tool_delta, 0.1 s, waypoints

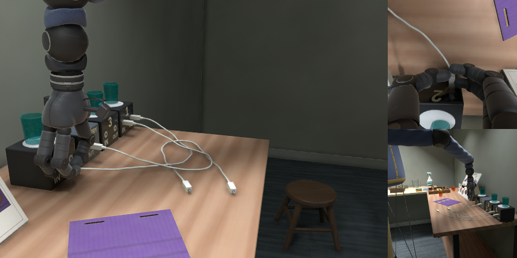R -246 326 687, -6 100 2, -28 1 -96, 1, tips 0 -15 159, 15 3 160, -15 14 160. Camera 365, 1 31 95, 100 -2 0

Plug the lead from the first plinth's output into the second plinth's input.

R502499501500500500499t500522485i500484489m500480489
